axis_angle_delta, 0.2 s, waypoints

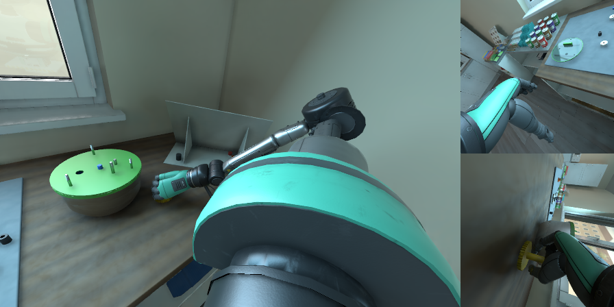R 428 -416 27, 78 -28 -56, 34 94 1, 9, tips 16 28 124, 25 59 125, 6 44 67, -10 42 58, -22 40 53. L 388 428 212, -1 -1 -100, -86 -51 1, 96, tips 15 12 123, 21 -106 124, 4 -106 125, -13 -107 122, -28 -104 102. Base. Head -69 28. Camera 121 -85 473, 22 -82 -53, -91 -36 18

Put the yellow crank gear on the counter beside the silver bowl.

right position: 0.0 0.0 -0.1; rotation: 0.04 0.99 -0.11 0.1; gripper: 2.9; thumb: -0.1 -1.0 0.1; index: -1.0 2.2 0.0; middle: 0.0 0.0 0.6; ring: 0.0 -0.1 0.5; little: 0.1 0.0 0.4
left position: 0.0 0.0 0.0
base: 0.0 0.0 0.0
head: 0.1 0.0
